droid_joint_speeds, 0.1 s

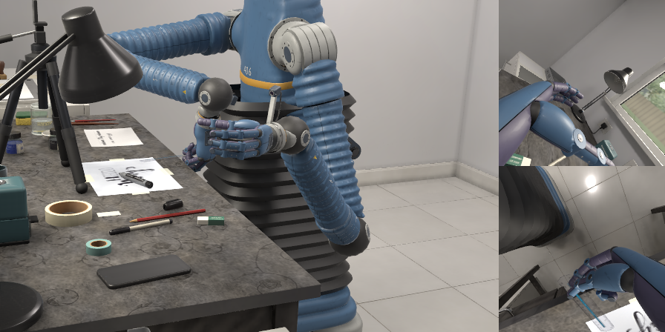R joints 94 -11 -98 109 87 -107 13, 366 187 7, 27 -82 -50, -15 48 -87, 2, tips 15 32 144, 24 48 143, 6 49 142, -9 31 70. L joints -2 15 52 139 28 -44 95, 476 655 196, 98 -14 13, -14 -99 0, 116, tips 15 27 139, 23 -111 142, 6 -111 142, -11 -111 137. Torso joints 221. Camera 947 1958 533, -38 -88 -28, -92 39 4

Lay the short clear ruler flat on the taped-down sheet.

[0.00, 0.00, 0.00, 0.00, 0.00, 0.00, 0.00, 1.00, 0.010, 0.047, -0.001, 0.000, -0.012, -0.002, 0.000, -0.013, -0.007, 0.000, -0.010, -0.020, 0.00, 0.00, 0.00, 0.00, 0.00, 0.00, 0.00, 0.00, 0.000, 0.000, 0.000, 0.000, 0.000, 0.000, 0.000, 0.000, 0.000, 0.000, 0.000, 0.000, 0.000]
